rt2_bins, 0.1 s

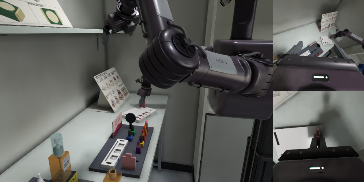R 535 -527 58, 24 -11 -97, -42 -91 0, 7. L 510 67 544, 43 -65 -62, -63 -71 31, 110. Base. Camera 265 804 559, 22 -93 -29, -97 -23 0

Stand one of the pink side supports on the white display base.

0 128 128 128 128 128 128 199 128 128 128 128 128 128 0 128 128 128
